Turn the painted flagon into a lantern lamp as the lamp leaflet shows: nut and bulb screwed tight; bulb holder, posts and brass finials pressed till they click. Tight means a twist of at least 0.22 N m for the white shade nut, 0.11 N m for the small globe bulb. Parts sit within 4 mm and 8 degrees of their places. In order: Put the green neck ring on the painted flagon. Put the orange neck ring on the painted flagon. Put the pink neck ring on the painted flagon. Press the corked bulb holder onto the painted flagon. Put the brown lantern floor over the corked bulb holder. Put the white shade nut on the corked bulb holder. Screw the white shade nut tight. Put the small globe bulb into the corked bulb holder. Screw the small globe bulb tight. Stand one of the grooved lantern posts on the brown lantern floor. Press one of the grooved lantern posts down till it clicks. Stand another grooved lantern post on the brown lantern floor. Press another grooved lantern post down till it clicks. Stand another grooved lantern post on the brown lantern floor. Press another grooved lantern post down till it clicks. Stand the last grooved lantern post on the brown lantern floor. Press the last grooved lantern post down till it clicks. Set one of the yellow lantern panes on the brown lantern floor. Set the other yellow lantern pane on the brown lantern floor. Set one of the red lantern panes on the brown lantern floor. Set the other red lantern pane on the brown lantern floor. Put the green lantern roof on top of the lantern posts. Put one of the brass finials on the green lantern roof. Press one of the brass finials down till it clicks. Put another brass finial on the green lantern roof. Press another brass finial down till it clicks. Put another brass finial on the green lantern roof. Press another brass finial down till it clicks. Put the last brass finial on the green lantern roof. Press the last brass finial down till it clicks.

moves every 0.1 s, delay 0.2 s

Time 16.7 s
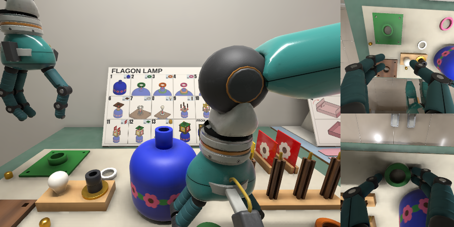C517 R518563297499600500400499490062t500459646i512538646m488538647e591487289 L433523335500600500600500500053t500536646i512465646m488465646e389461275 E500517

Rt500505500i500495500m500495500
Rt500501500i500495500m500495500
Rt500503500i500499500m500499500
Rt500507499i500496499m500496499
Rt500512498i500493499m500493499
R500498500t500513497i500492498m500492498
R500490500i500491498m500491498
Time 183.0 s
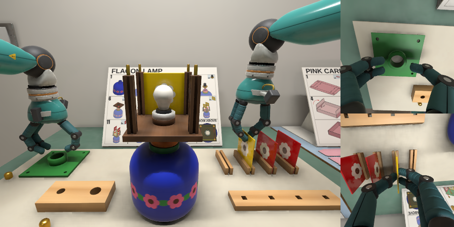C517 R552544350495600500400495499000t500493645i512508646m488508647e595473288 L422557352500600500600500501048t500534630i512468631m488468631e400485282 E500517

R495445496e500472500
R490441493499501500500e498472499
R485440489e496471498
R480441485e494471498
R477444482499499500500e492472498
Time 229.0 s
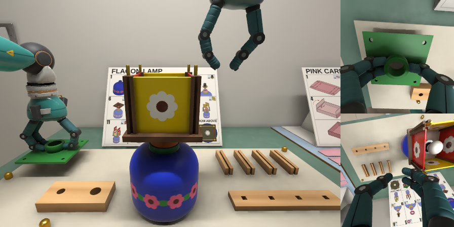C517 R530501333493600503401493510019t500481645i512518647m488518646e591441285 L423552351500600500600500502038t500528629i512473630m488473630e399484282 E500517

R547532525502506498500e515514496 L524443489499501500500
R547534525502507498500 L529446487
R545535524502507497500 L533449486
R544536524502506497500 L536452484
R543536524502506498500 L540455482
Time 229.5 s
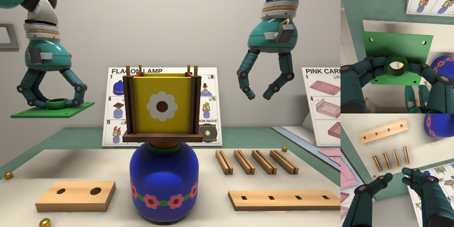C517 R556518347497600507402496522019t500481645i512518647m488518646e601450283 L436522346500600500600500501038t500528629i512473630m488473630e397470282 E500517

R543538524502506498500 L542458481
R542539523502505498500e497522505 L545462479499501500500
R541540523502505498500e493523506 L548465478e522475508
R539540522502504498500e488528508 L550470477e525472507
R535539519502503498500 L551473476e529477508
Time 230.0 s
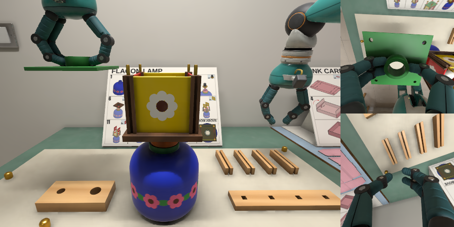C517 R579539360502600509405499532019t500481645i512518647m488518646e602462285 L459498335500600500600500500038t500528629i512473630m488473630e404459286 E500517

R525534513 L553481475e531478507
R515527509501501499500 L554488475e533479506
R506514505 L550499477
L544510479500501499500
L529519486
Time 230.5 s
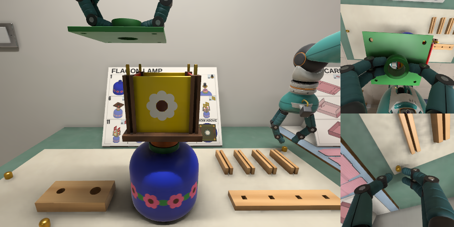C517 R593556367504599511407500536019t500481645i512518647m488518646e594477289 L487488322500600500600500500038t500528629i512473630m488473630e420446290 E500517

L514521493
L505514498
hold
hold
hold
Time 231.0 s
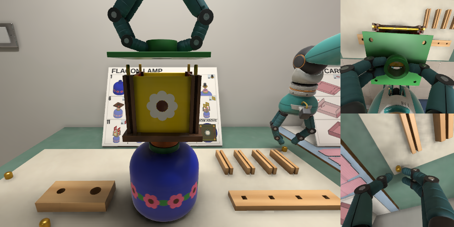C517 R593557367504599511407500536019t500481645i512518647m488518646e593478289 L498496317501600500600499499038t500528629i512473630m488473630e429449293 E500517

hold
L500501505
L500501510
L500501511500499500500
L500501510
L501502508
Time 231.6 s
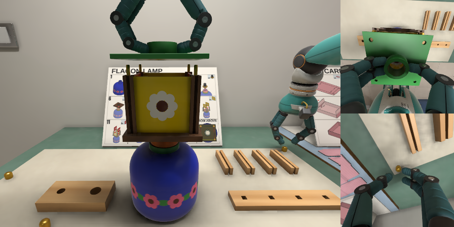C517 R593557367504599511407500536019t500481645i512518647m488518646e593478289 L498496320501600500600499499038t500528629i512473630m488473630e429449293 E500517

L501502505
L500505502
L500508500
L500510500
L500510500
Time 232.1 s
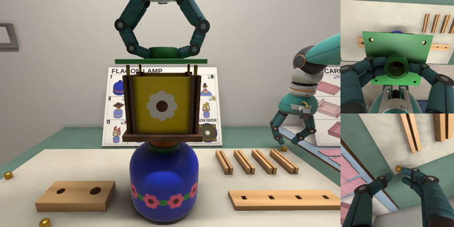C517 R593557367504599511407500536019t500481645i512518647m488518646e593478289 L498498323501600500600499500038t500528629i512473630m488473630e430450293 E500517

L500507500
hold
hold
R499508498
R499515497500501500500
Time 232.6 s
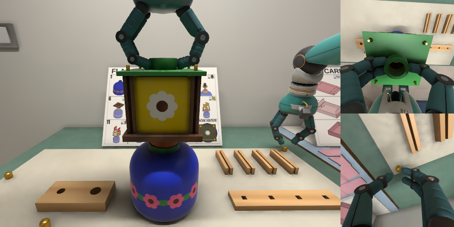C517 R593557367504599511407500536019t500481645i512518647m488518646e593478289 L498501323501600500600499500038t500528629i512473630m488473630e430452294 E500517

R499516498
R500511500
R500506500
R500502500
hold
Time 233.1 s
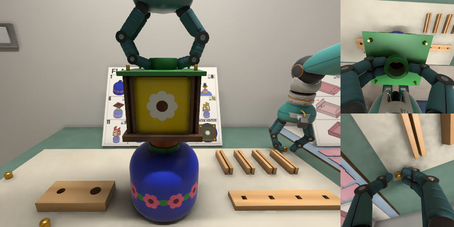C517 R593563367504599511407500537019t500481645i512518647m488518646e592482289 L498501323501600500600499500038t500528629i512473630m488473630e430452294 E500517

hold
R500500500t500504500i500494499m500495500 Lt500495498i500505499m500504499
R500499500 L500500500t500500501i500501500m500501500
Rt500504500i500494500 Lt500502500i500499500m500499500
Rt500504500i500496500m500495500 L500498500t500503500i500497500m500497500
Rt500504500i500496500m500495500 L500490500t500503500i500496500m500496500
Rt500504500i500495500m500495500 L499481500500498500500t500503501i500496501m500496501
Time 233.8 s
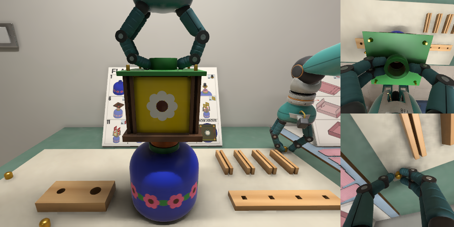C517 R593563367504599511407500537011t500485645i512512646m488513646e592482289 L498501323501600500600499500041t500530630i512472630m488472630e430452294 E500517

Rt500499500i500495500m500500499 L493476498500495500500
Ri500498500 L483477495500492500500t500502501
Rt500504499i500499499m500496499 L466487490500489501500i500499501m500499501
Rt500509497i500497498m500493498 L452500486500487501500
Rt500507498i500498499m500495499 L444512483499486500500
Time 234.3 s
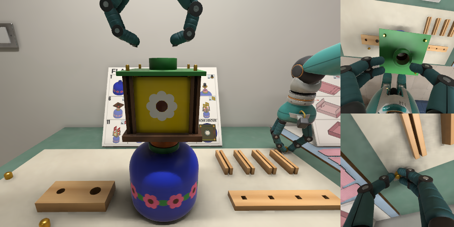C517 R593563367504599511407500537007t500486646i512508647m488511646e592482289 L493491321501600500600499509048t500533631i512468631m488468631e427447292 E500517

R499498500t500506497i500497498m500495498 L442518482499485500500e443505475
R497490498t500506497 L442523483499485500500
R492479497i500496498m500494498 L444526483500485500500
R482467493500502500500t500506498 L445530483499486501500
R471457489500504500500 L447531483499487501500
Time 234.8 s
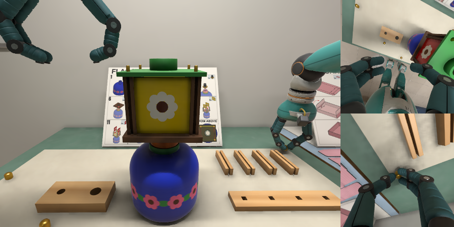C517 R592560366505599511407500537003t500489645i512509646m488510646e593480288 L463500312501600500594499535050t500534631i512467632m488467632e399449280 E500517

R463453485500505500500i500495498m500494498e511463495 L450534485500488500500
R458456483499505501500t500507497i500494498e504465497 L455536486500490500500
R456458483499506501500t500508497m500493497 L467532490499493500500
R455459483499507500500 L481525494499496500500
R455458483500508500500 L492513498
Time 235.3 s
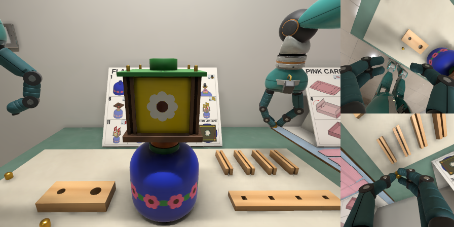C517 R574537359505599511410500544003t500489645i512509646m488509646e600463286 L436518303500600500583500555050t500534631i512467632m488467632e377455261 E500517

R453460482499508501500 L498505499
R452462481499508501500e482476503
R451463481499507500500e478475503 L500500500
R451463481500507500500e476478504
R450465481500508501500e473480504
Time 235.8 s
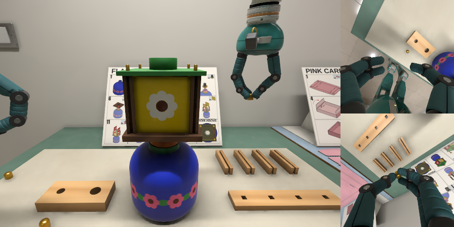C517 R549515349507599510417500556002t500489645i512509646m488509646e594449287 L433523302500600500582500557050t500534631i512467632m488467632e374457257 E500517

R449466480499507501500e470480503
R450468480499506500500
R453476482499506500500
R460482485500505500500
R474493490
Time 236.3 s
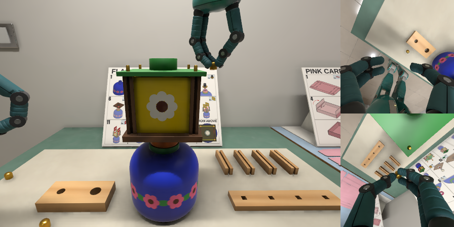C517 R522497339508599509425500566002t500489645i512509646m488509646e579438288 L433523302500600499582500557050t500534631i512467632m488467632e374457257 E500517

R487502495
R496504498500501501500
hold
R500500500
hold
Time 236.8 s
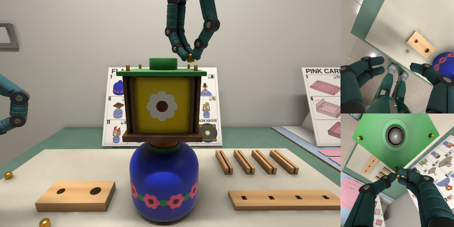C517 R512495335508599509428500570002t500489645i512509646m488509646e570436289 L433523302500600499582500557050t500534631i512467632m488467632e374457257 E500517

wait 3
R499500497
R497500495
R497500496
R498500497
R499504498
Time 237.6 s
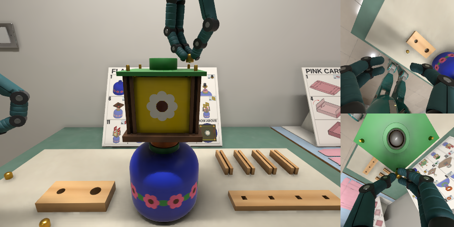C517 R511495333508599509428500569002t500489645i512509646m488509646e570436289 L433523302500600499582500557050t500534631i512467632m488467632e374457257 E500517

R500507500
R501507500
R500504500
hold
hold
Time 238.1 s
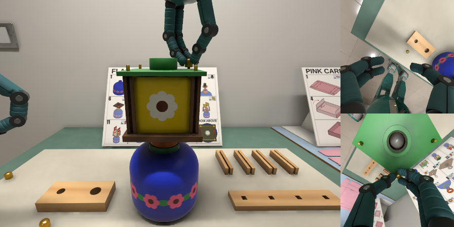C517 R511497333508599509428500569002t500489645i512509646m488508646e570437290 L433523302500600499582500557050t500534631i512467632m488467632e374457257 E500517

R500500501m500494498
R500499501t500505498i500497499m500497499
Rt500499499i500502500m500502500
R500499500t500496500i500505500m500506500
R501496501495500504500t500496500i500506500e503499499
R501493501491500508500t500496501i500506501m500506501 Le501496500
R501493500494500506500t500498501i500503501m500503501
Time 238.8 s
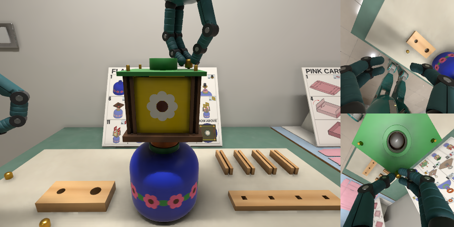C517 R511497333507599508428500569007t500487645i512511646m488511646e570437290 L433523302500600499582500557050t500534631i512467632m488467632e374457257 E500517

R501493498498500503500i500501500
hold
Rm500499500
hold
hold
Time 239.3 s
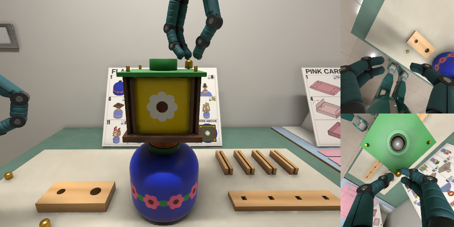C517 R511494332500600500428500570014t500484646i512515646m488515647e572437289 L433523302500600499582500557050t500534631i512467632m488467632e375456257 E500517

Rt500506500i500495500m500495500
R499501499500499499500m500495500
Rt500506499m500495500
R500502500500500500500t500506500i500495500m500495500
R501503500t500506500i500495500m500495500
R501505500i500495500m500495500
R500506500t500502499i500499499m500498499
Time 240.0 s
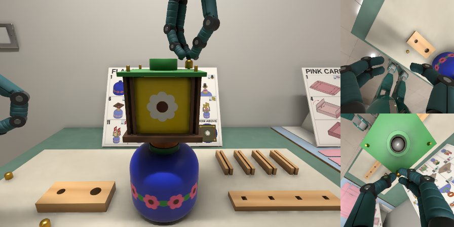C517 R511495332501600500428500569002t500490646i512510646m488509647e572437289 L433523302500600499582500557050t500534631i512467632m488467632e375456257 E500517

R499508500t500508496i500494498m500492497
R499509499t500515492i500489495m500487494
R500510499t500519490i500486494m500484493
hold
hold
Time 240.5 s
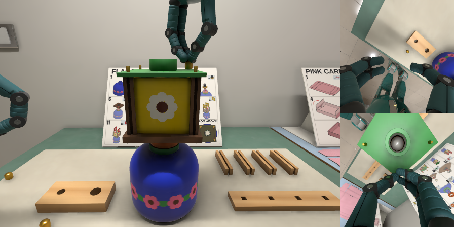C517 R511496333500600501428499569000t500496645i512506646m488507647e572438290 L433523302500600499582500557050t500534631i512467632m488467632e375456257 E500517

hold
Lt500505505i500495505m500495505
Lt500517513i500482513m500482513
Lt500531515i500473515m500473515
Lt500531510i500469510m500469510
Lt500522504i500480504m500480504
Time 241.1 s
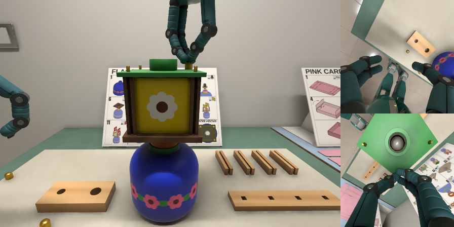C517 R511496333500600501428499569000t500496644i512505646m488507647e572438290 L433523302500600499582500557070t500544640i512456641m488456641e375456257 E500517

Lt500514499i500486500m500486500
Li500493499m500493499
hold
R500506498t500517491 L500498501t500496500i500504500m500504500
R500494498t500506495i500496497m500494496 L502487500t500488500i500512500m500511500
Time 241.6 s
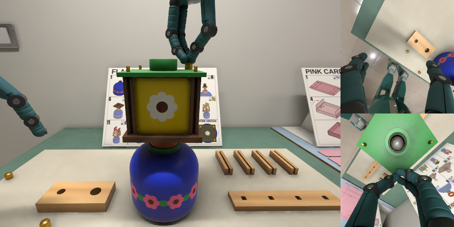C517 R511496333500600501428499569000t500496644i512505646m488507647e572438290 L433523302500600499582500557126t500574646i512427647m488427647e375456257 E500517

R501481498t500485500i500514500m500512499 L505472500t500488500m500511500
R506478495t500476501i500520500m500524499 L512457498501499501500t500490499i500510499m500510499
R516489491t500470503i500522501m500525501 L521448495t500493499i500510499m500510499
R532506485t500479502i500519501m500519501 L529448494t500494500i500511500m500511500
R544513481499500500500e546501487 L535449494499499500500t500495500i500512500m500512500
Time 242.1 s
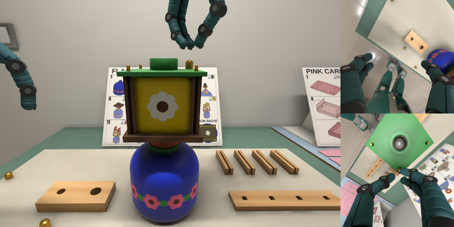C517 R513490331500600501428500569020t500482645i512518646m488520646e573436289 L437509302500600501582500558104t500561646i512440647m488440647e376452258 E500517

R551517477t500495500e552502481 L540453492t500494500i500513500m500512500e527479524
R553520474499500500500e553505477 L544457491t500493500i500512500m500512500e532478525
R554522473e551508473 L549465490500499500500t500492500i500512500m500512500e537479527
R553524474e548510471 L552476489500498500500t500491500i500512500m500512500e540482526
R552526476e544510468 L549494490t500491500i500512500m500512500
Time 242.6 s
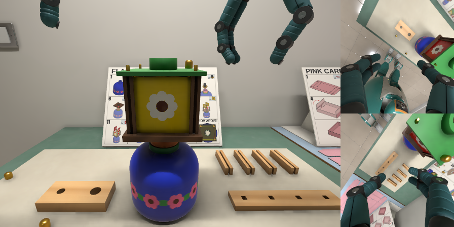C517 R538498319500600500428500569049t500466646i512532647m488533647e597437280 L458483297500600500581500559078t500552646i512458647m488457647e388442269 E500517

R548526477498500500500 L543513491499499500500t500491500i500512500m500512500
R536521483 L533534493500498500500t500491500i500512500m500512500
R523519488 L523552494t500488500i500512500m500512500
R510511495 L513560497500499499500t500488500i500505500m500505500
L506562498500499499500t500488500i500505500m500505500
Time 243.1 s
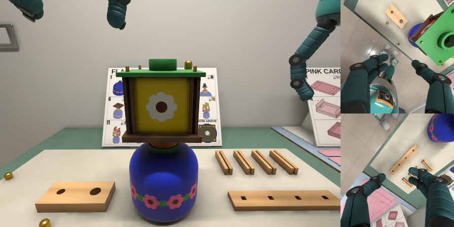C517 R562511308500600499428501569050t500466646i512532647m488533647e619442264 L480489293499600500579501561048t500539646i512475647m488474647e407438282 E500517

R500500500 L502563499500499499500t500488500i500503500m500504500
L501563499500499499500t500499500i500502500m500502500
L500563499500499500500t500496499i500505499m500506499e502532507
L500563499t500495500i500501500m500501500
L500560499501499500500t500495499i500502499m500503499
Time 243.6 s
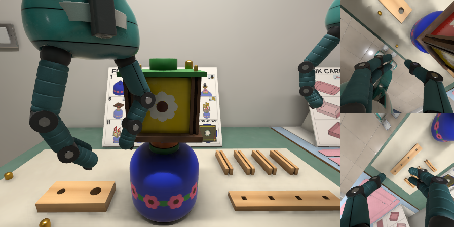C517 R563512307500600498428501569050t500466646i512532647m488533647e622443262 L483523292500600500578500563027t500525646i512481647m488481647e410456288 E500517

L500557499t500498500i500499500m500499500
L499546500t500499500i500501500m500501500
L500532500t500496499i500503499m500503499
L500516500t500499500i500500501m500500501
Lt500496499i500502499m500502499
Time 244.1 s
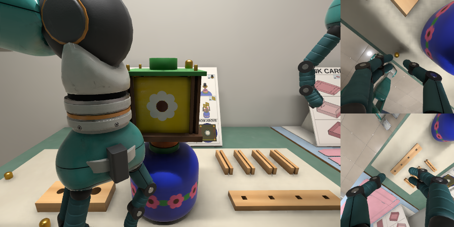C517 R563512307500600498428501569050t500466646i512532647m488533647e622443262 L483552292499600500577501564021t500521645i512483646m488483646e412473290 E500517

Lt500500501i500498501m500497501
Li500498500
L500500500
Lm500499500
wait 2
L501510500499500499500
L501520501
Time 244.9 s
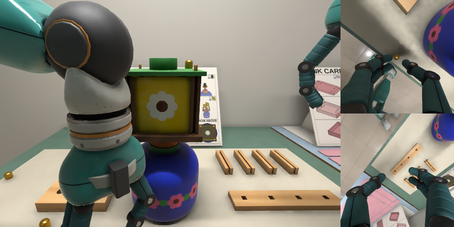C517 R563512307500600498428501569050t500466646i512532647m488533647e622443262 L483555292499600501577500564020t500519646i512482646m488482647e412476290 E500517

L501520500e503510500
L501513500e502505500
L500507500e501503500
hold
hold
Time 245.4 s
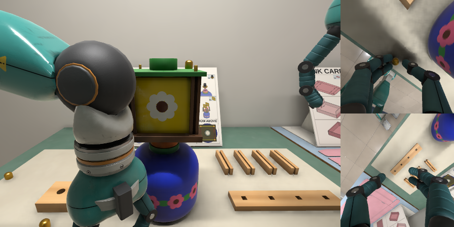C517 R563512307500600498428501569050t500466646i512532647m488533647e621443262 L484562292500600500577500564020t500519646i512482646m488482647e413480290 E500517

hold
L500499500t500495500i500504500m500505500
L500498500
Lt500495500i500504500
Lt500495500i500504500m500505500
Lt500495500i500504500m500505500
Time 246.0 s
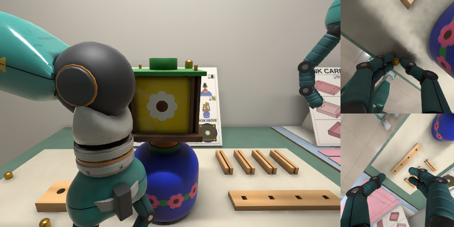C517 R563512307500600498428501569050t500466646i512532647m488533647e622443262 L483562292500600500577500564012t500515646i512485646m488486647e413480290 E500517

Lt500495500i500504500m500505500
Lt500500499i500505500m500500499
Lt500498499i500501500m500502499
Lt500495498i500502499m500504498
Lt500490497i500503498m500507498
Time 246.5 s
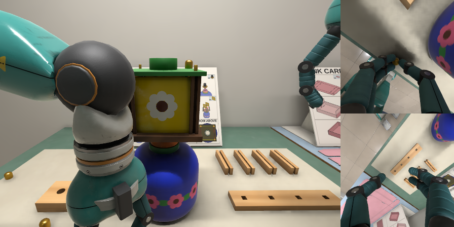C517 R563512307500600498428501569050t500466646i512532647m488533647e622443262 L484562292500600500577500564007t500512646i512489647m488488647e413480290 E500517

Lt500492497i500504498
Li500505498
L500497500
L500492500500499500500
L500481500
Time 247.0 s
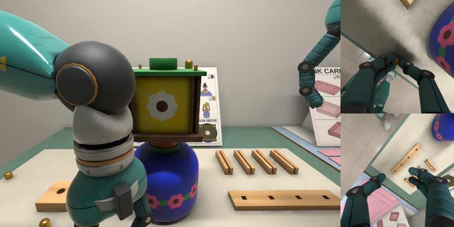C517 R563512307500600498428501569050t500466646i512532647m488533647e622443262 L484562292500600500577500564004t500510645i512489646m488489647e413480290 E500517

L500468500500499500500
L500453501500498500500
L500441501
L500435501500498500500e495458497
L500435501t500493497i500506498m500507498e497458495
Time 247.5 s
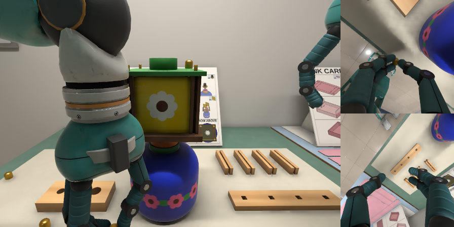C517 R563512307500600498428501569050t500466646i512532647m488533647e622443262 L484545292501600500575500566004t500510645i512489646m488489647e411472290 E500517

L500435502499498500500t500492496i500507497m500508497e499463494
L501436506499498501500t500491496e501466494
L504439515499498501500e505468495
L507443526500498500500
L509456532500498500500
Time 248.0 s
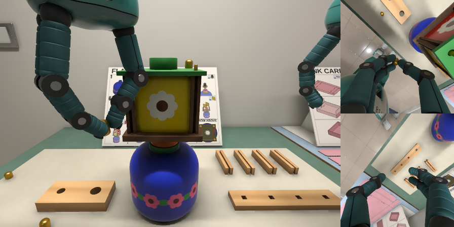C517 R563512307500600498428501569050t500466646i512532647m488533647e622443262 L484509294500600500573500568003t500510645i512489646m488490647e409451287 E500517

L508471533t500493497m500507497
L506488524t500492496
L503501512t500493497
L501504505i500505498m500506498
Lt500494498m500505498
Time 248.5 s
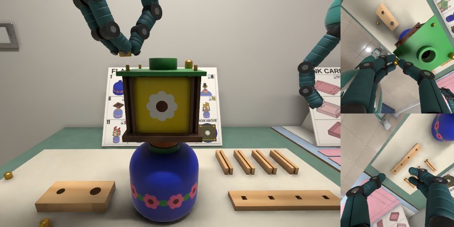C517 R563512307500600498428501569050t500466646i512532647m488533647e621443262 L488492308501600499572500570003t500510645i512489646m488490647e416443287 E500517

L500501500
L500501500500499500500
Li500504498
hold
hold
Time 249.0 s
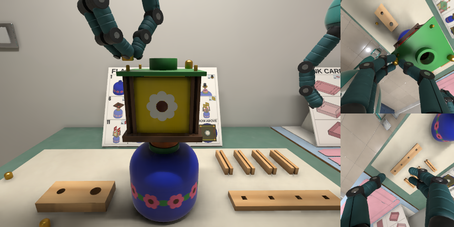C517 R563512307500600498428501569050t500466646i512532647m488533647e622443262 L488493309501600500571500570004t500510646i512489646m488490647e417443288 E500517

L499500503
L497500506
L497501506
L499502504
L500504502
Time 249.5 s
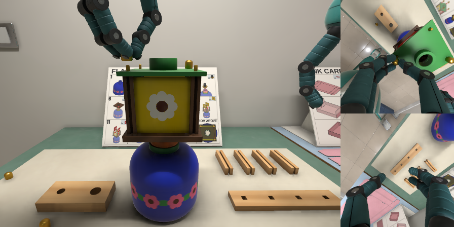C517 R563512307500600498428501569050t500466646i512532647m488533647e621443262 L487493311501600500571500570004t500510646i512489646m488490647e416444288 E500517

L500507500
L500506500
L500504500
hold
hold
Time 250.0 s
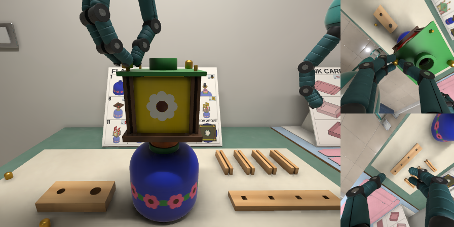C517 R563512307500600498428501569050t500466646i512532647m488533647e622443262 L487496311501600500571500570004t500510646i512489646m488490647e416445288 E500517

hold
Lt500497499i500502499m500503499
L500499500t500499500i500501500m500501500
Lt500502500i500498500m500498500
L500499500t500503500i500497500m500497500
L500497500i500496500m500497500
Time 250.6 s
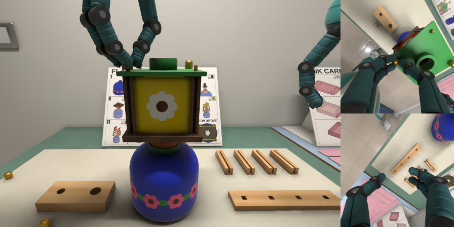C517 R563512307500600498428501569050t500466646i512532647m488533647e622443262 L487496311501600500571500570005t500511646i512489646m488489647e416445288 E500517

L500494500501500501500t500502500i500497500m500497500
L500492500t500502500
L500493501i500501500
hold
hold
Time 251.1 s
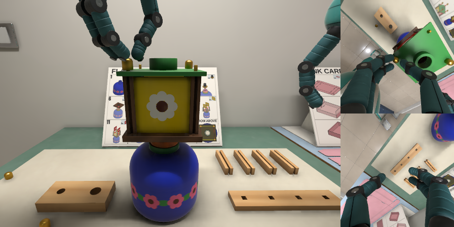C517 R563512307500600498428501569050t500466646i512532647m488533647e622443262 L487493311500600501571500570012t500515646i512485646m488486647e417444288 E500517

Li500500501
hold
Lt500495500i500503501m500505500
L500500500499500500500t500494500i500505500m500506500
L500501500t500494500i500506500
L500502500t500494499i500506499m500506499
L500502499t500495500i500506500m500506500
